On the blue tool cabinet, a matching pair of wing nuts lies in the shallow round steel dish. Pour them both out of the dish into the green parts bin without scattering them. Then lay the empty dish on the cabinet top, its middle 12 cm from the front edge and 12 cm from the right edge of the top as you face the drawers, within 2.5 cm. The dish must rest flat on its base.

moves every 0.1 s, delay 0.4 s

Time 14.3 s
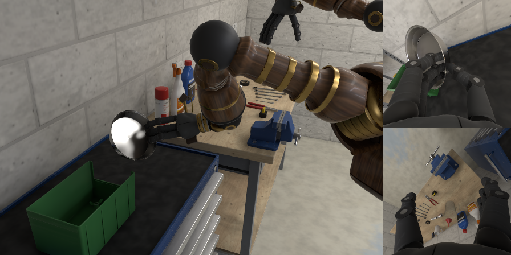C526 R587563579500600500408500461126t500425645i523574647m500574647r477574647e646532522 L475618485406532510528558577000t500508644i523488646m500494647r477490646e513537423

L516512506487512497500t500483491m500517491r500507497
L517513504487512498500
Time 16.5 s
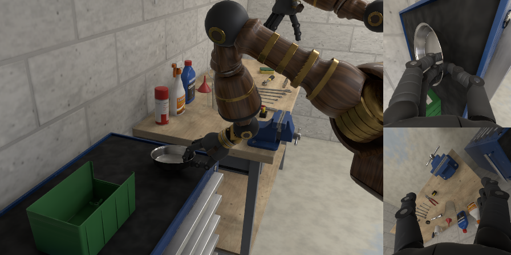C526 R587562578500600500408500461126t500425645i523574647m500574647r477574647e646533523 L505649497437572529565570469000t500508644i523488646m500494647r477488647e521530448

L501501500500500500500
hold
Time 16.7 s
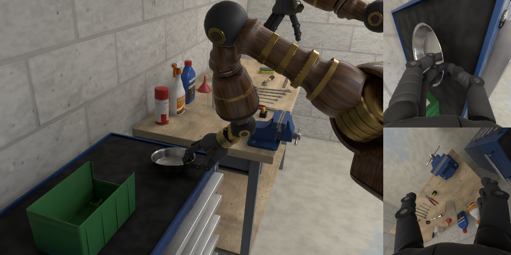C526 R588562579500600500408500461126t500425645i523574647m500574647r477574647e646534523 L505651497440575528568566468000t500508644i523488646m500494647r477488646e520531447

L500499500
hold
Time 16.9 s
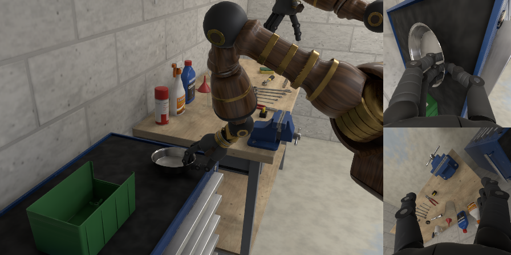C526 R587562578500600500408500461126t500425645i523574647m500574647r477574647e646534523 L505651497442576527569564467000t500508644i523488646m500494647r477489646e520531447

L500500499500500500500t500488495i500510496m500514493r500507497
L501500499t500496499i500503499m500505498r500502499
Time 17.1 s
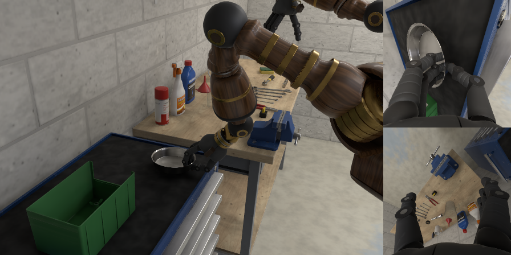C526 R587562578500600500408500461126t500425645i523574647m500574647r477574647e646534523 L505652497442577527569564468000t500508644i523488646m500494647r477489646e520531447

L501499500t500501500i500499500m500499500r500499500
L502498500t500502500i500498500m500498500r500498500
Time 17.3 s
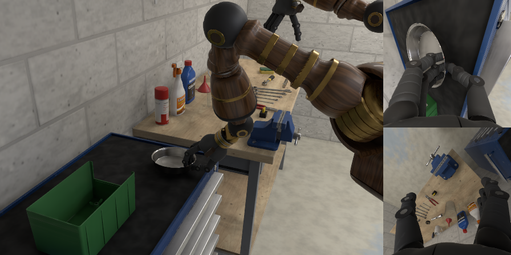C526 R587562578500600500408500461126t500425645i523574647m500574647r477574647e646534523 L505652497442577527569564468000t500508644i523488646m500494647r477489646e520531447

L502497499t500503499i500498499m500497499r500496500
L503496499t500503499i500497499m500496499r500495500
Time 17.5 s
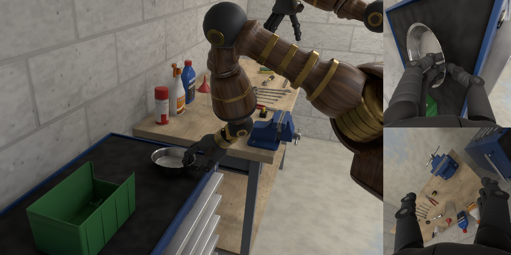C526 R587562578500600500408500461126t500425645i523574647m500574647r477574647e646534523 L505652497442577527570564468000t500509644i523488646m500494647r477489646e520531447

L503495499t500513499i500488500m500486499r500488500
L502494499t500513501i500487501m500485500r500491501
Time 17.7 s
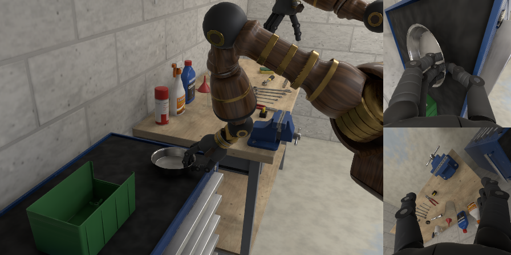C526 R587562578500600500408500461126t500425645i523574647m500574647r477574647e646534523 L505652497442577527570564468000t500510645i523486646m500493648r477489646e520531447

L501492499i500492501
L501486499i500499501m500494500
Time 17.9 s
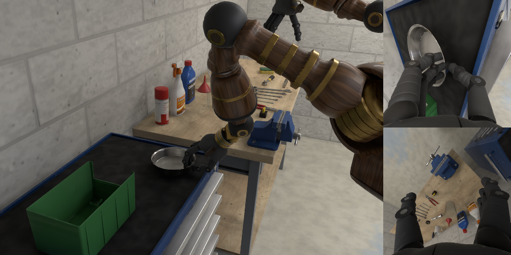C526 R587562578500600500408500461126t500425645i523574647m500574647r477574647e646534523 L505651497442577527569564468003t500512644i523485646m500491647r477487646e520530446

L501479499i500502500m500498500r500499500
L500469499
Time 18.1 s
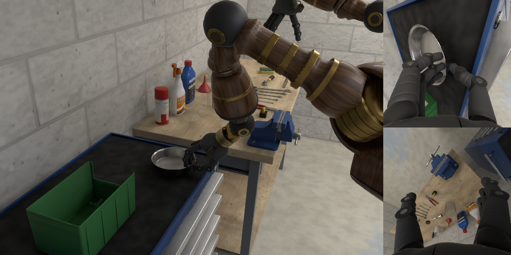C526 R587562578500600500408500461126t500425645i523574647m500574647r477574647e646534523 L506650497442577527569564468015t500517644i523479646m500485647r477481646e520530445

L499462499
L498462501i500501500
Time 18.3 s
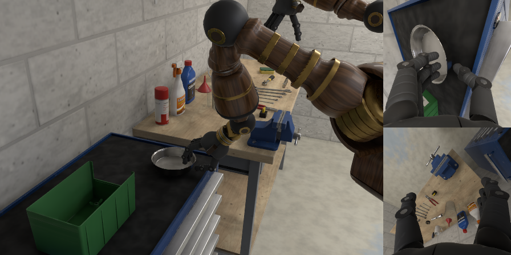C526 R587562579500600500408500461126t500425645i523574647m500574647r477574647e646534523 L506648497442577527569564468029t500523645i523474646m500477647r477477647e519528442

L498466503
L498476503
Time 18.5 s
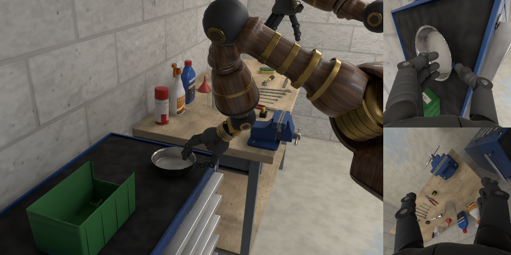C526 R587563578500600500408500461126t500425645i523574647m500574647r477574647e645533522 L506643496442577527569564468031t500525645i523475647m500476647r477477647e519526434

L498486502
L499493500
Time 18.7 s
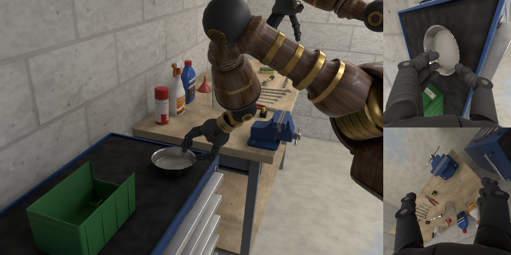C526 R587562578500600500408500461126t500425645i523574647m500574647r477574647e646533522 L506632496442577527569564468031t500525645i523476647m500476647r477477647e519524426

hold
R499499498 L499499498
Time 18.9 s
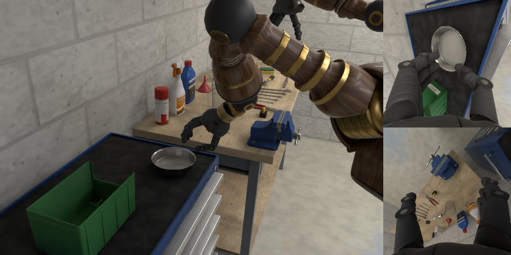C526 R588562578500600500408500461126t500425645i523574647m500574647r477574647e646533523 L505627497442577527569564468031t500525645i523476647m500476647r477477647e520523421

hold
hold
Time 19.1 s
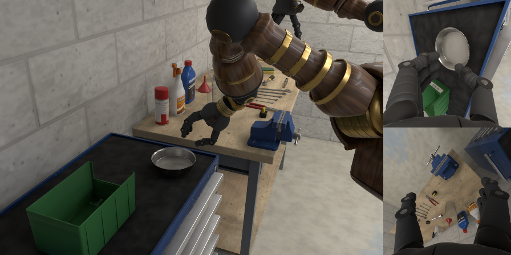C526 R588562579500600500408500461126t500425645i523574647m500574647r477574647e646533523 L505624498442577527569564467031t500525645i523476647m500476647r477477647e520523420

hold
hold
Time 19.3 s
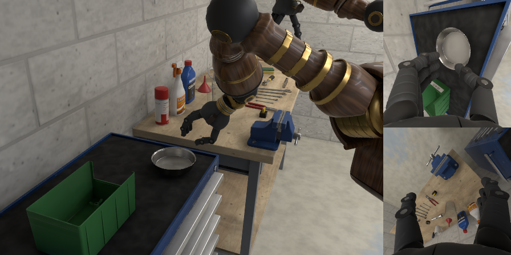C526 R588562578500600500408500461126t500425645i523574647m500574647r477574647e646533523 L505624497442577527569564467031t500525645i523476647m500476647r477477647e519523420

L501500499
hold
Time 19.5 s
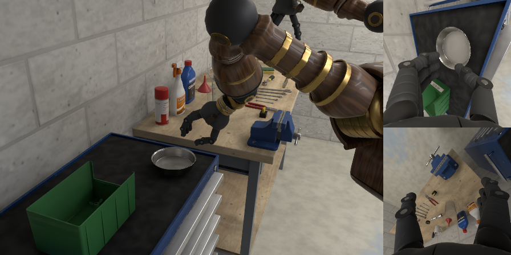C526 R587562578500600500408500461126t500425645i523574647m500574647r477574647e645534523 L505624497442577527569564468031t500525645i523476647m500476647r477477647e519524419

hold
hold
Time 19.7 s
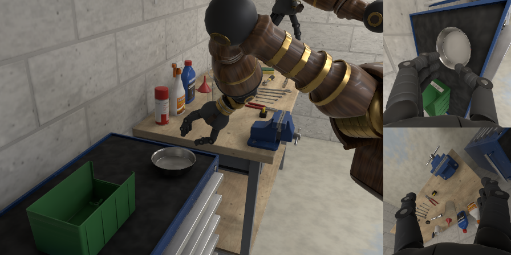C526 R587562578500600500408500461126t500425645i523574647m500574647r477574647e645534523 L505624497442577527569564468031t500525645i523476647m500476647r477477647e519523419

R501499499 L501499499
R500500499 L500500500
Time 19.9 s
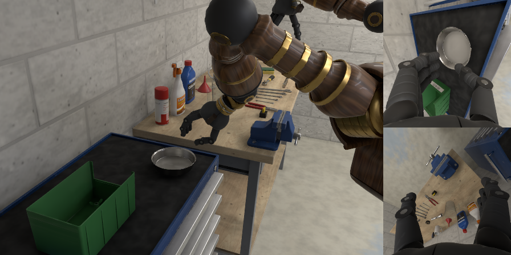C526 R587562579500600500408500461126t500425645i523574647m500574647r477574647e646534523 L505624497442577527569564468031t500525645i523476647m500476647r477477647e519524419

hold
L499500500
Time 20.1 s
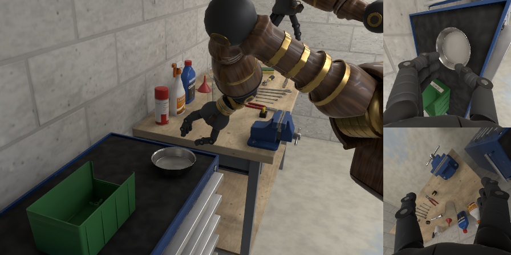C526 R588562578500600500408500462126t500425645i523574647m500574647r477574647e646534523 L505624497442577527569564467031t500525645i523476647m500476647r477477647e519524419

hold
hold
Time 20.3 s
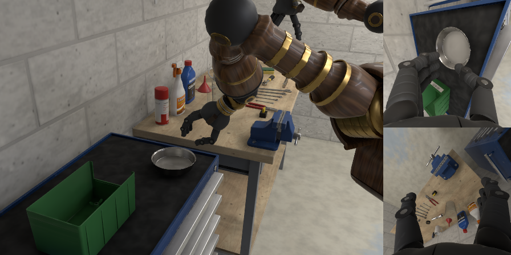C526 R588562578500600500408500461126t500425645i523574647m500574647r477574647e646534523 L505624497442576527569564468031t500525645i523476647m500476647r477477647e519524420

R501498500
L501499501
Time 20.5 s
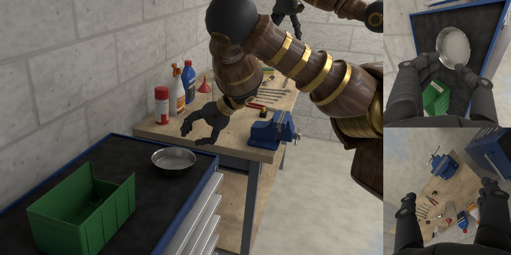C526 R587563578500600500408500461126t500425645i523574647m500574647r477574647e646533522 L505625497442577527569564468031t500525645i523476647m500476647r477477647e519524419

R501500501
hold
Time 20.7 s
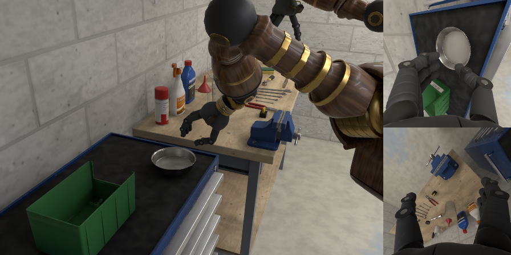C526 R587562578500600500408500461126t500425645i523574647m500574647r477574647e646533522 L505625497442577527569564468031t500525645i523476647m500476647r477477647e519524419

hold
hold
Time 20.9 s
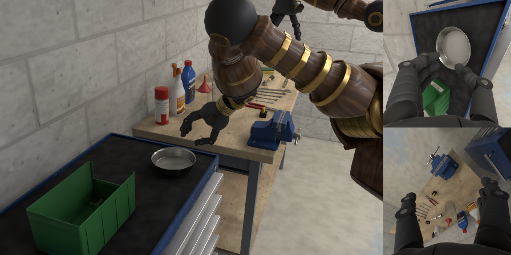C526 R587562578500600500408500461126t500425645i523574647m500574647r477574647e645534523 L505624497442576527569564468031t500525645i523476647m500476647r477477647e519523420

L501499498
R501500500 L501500500
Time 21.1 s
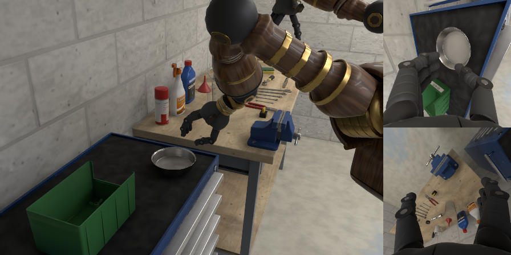C526 R587562579500600500408500461126t500425645i523574647m500574647r477574647e645534523 L505624498442577527569564468031t500525645i523476647m500476647r477477647e519523420

hold
L500500502
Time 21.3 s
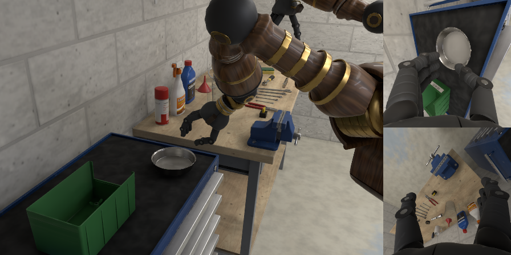C526 R587562578500600500408500461126t500425645i523574647m500574647r477574647e645534523 L505624497442577527569564468031t500525645i523476647m500476647r477477647e520523420

hold
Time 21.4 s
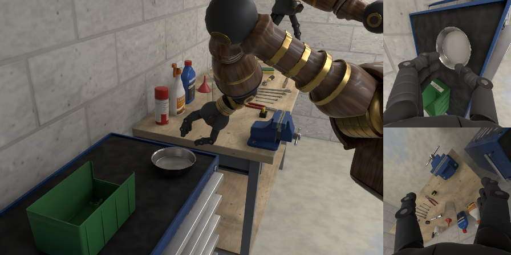C526 R587562578500600500408500461126t500425645i523574647m500574647r477574647e645534523 L505624497442576527569564468031t500525645i523476647m500476647r477477647e519523419

hold
hold
hold
hold
hold
hold
R501499498
R501498497
R500498498 L500499498
R498501500
L499500501
hold
R501499499
hold
hold
hold
R501500501
hold
hold
R501499498 L501499499
L501499499
L501499501
L500500502
hold
hold
hold
hold
hold
hold
hold
hold
R500499498
hold
R500498498 L500499499
R499500500 L499500500
hold
hold
R500499499
hold
L501499499
L501499500
R501500501
hold
hold
L500499499
R501499498
L501500501
hold
hold
R501499500
hold
hold
hold
R499500499
hold
hold
R501499498 L500498499
hold
L500500499
hold
L499500500
hold
hold
hold
hold
L501500501
hold
R501499500
hold
hold
L500499499
R501499500 L500500501
R500500501 L500500502
hold
hold
hold
hold
R500499499
hold
hold
hold
R501499499 L501499499
hold
R499500499
hold
hold
hold
L501499499
hold
R501499500 L501499500
hold
hold
hold
hold
R501498498 L501499499
hold
hold
R501501502
hold
hold
hold
hold
hold
hold
hold
R500499498
hold
hold
hold
hold
R500500500
hold
hold
hold
hold
hold
hold
hold
hold
hold
L501499499
L501499500
hold
hold
L500500502
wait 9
R500499498
done
